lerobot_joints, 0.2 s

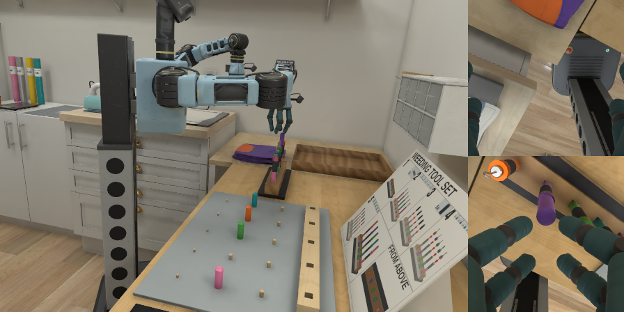R joints 92 17 -81 86 91 -99 151, 478 -20 206, 0 0 -100, 14 -99 0, 20, tips 19 -18 131, 19 18 131, -19 17 131, -19 -17 131. L joints 134 70 -106 121 -64 104 -38, 363 269 299, 0 0 -100, 0 -100 0, 112, tips 19 66 131, 19 -66 131, -19 -66 131, -19 66 131. Torso joints 622. Base. Camera 39 -1192 466, 22 93 -29, 98 -21 6
{"right_j1.pos": 92.4, "right_j2.pos": 17.3, "right_j3.pos": -81.4, "right_j4.pos": 85.7, "right_j5.pos": 91.4, "right_j6.pos": -99.2, "right_j7.pos": 150.5, "right_grip.pos": 18, "right_thumb_x.pos": 18.7, "right_thumb_y.pos": -18.1, "right_thumb_z.pos": 130.6, "right_index_x.pos": 18.6, "right_index_y.pos": 17.7, "right_index_z.pos": 130.6, "right_middle_x.pos": -18.6, "right_middle_y.pos": 17.3, "right_middle_z.pos": 130.9, "right_ring_x.pos": -18.6, "right_ring_y.pos": -17.3, "right_ring_z.pos": 131.0, "left_j1.pos": 133.8, "left_j2.pos": 70.0, "left_j3.pos": -106.4, "left_j4.pos": 121.5, "left_j5.pos": -64.3, "left_j6.pos": 103.5, "left_j7.pos": -37.5, "left_grip.pos": 100, "left_thumb_x.pos": 18.6, "left_thumb_y.pos": 66.1, "left_thumb_z.pos": 131.0, "left_index_x.pos": 18.6, "left_index_y.pos": -66.1, "left_index_z.pos": 131.0, "left_middle_x.pos": -18.6, "left_middle_y.pos": -66.1, "left_middle_z.pos": 131.0, "left_ring_x.pos": -18.6, "left_ring_y.pos": 66.1, "left_ring_z.pos": 131.0, "t1.pos": 622.2, "forward.pos": 0.0, "left.pos": 0.0, "turn_left.pos": 0.0}

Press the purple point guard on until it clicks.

{"right_j1.pos": 91.5, "right_j2.pos": 17.5, "right_j3.pos": -82.0, "right_j4.pos": 86.1, "right_j5.pos": 90.6, "right_j6.pos": -98.3, "right_j7.pos": 150.5, "right_grip.pos": 20, "right_thumb_x.pos": 18.7, "right_thumb_y.pos": -18.7, "right_thumb_z.pos": 130.5, "right_index_x.pos": 18.6, "right_index_y.pos": 19.5, "right_index_z.pos": 130.4, "right_middle_x.pos": -18.6, "right_middle_y.pos": 18.6, "right_middle_z.pos": 130.8, "right_ring_x.pos": -18.6, "right_ring_y.pos": -18.7, "right_ring_z.pos": 130.9, "left_j1.pos": 133.8, "left_j2.pos": 69.9, "left_j3.pos": -106.5, "left_j4.pos": 121.5, "left_j5.pos": -64.3, "left_j6.pos": 103.5, "left_j7.pos": -37.5, "left_grip.pos": 100, "left_thumb_x.pos": 18.6, "left_thumb_y.pos": 66.1, "left_thumb_z.pos": 131.0, "left_index_x.pos": 18.6, "left_index_y.pos": -66.1, "left_index_z.pos": 131.0, "left_middle_x.pos": -18.6, "left_middle_y.pos": -66.1, "left_middle_z.pos": 131.0, "left_ring_x.pos": -18.6, "left_ring_y.pos": 66.1, "left_ring_z.pos": 131.0, "t1.pos": 622.3, "forward.pos": 0.0, "left.pos": 0.0, "turn_left.pos": 0.0}
